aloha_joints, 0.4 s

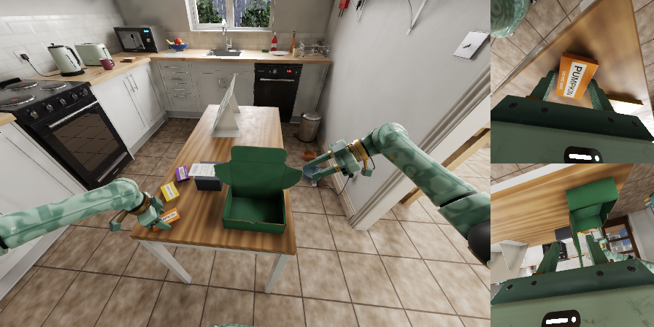R joints 66 39 -50 69 137 -96 -42, 576 -190 195, -1 76 -65, -100 1 3, 50. L joints 43 67 -62 103 88 -68 2, 435 345 17, 16 -19 -97, 76 65 -1, 64. Torso joints 314. Base. Camera 158 8 595, 73 7 -68, 10 -100 0
[0.749, 1.163, -1.080, 1.794, 1.536, -1.187, 0.036, 0.58, 1.146, 0.678, -0.872, 1.199, 2.383, -1.681, -0.726, 0.46, 0.314, 0.000, 0.000, 0.000]

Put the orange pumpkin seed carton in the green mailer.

[0.748, 1.160, -1.081, 1.791, 1.534, -1.185, 0.034, 0.55, 1.146, 0.677, -0.872, 1.199, 2.383, -1.681, -0.727, 0.46, 0.314, 0.000, 0.000, 0.000]
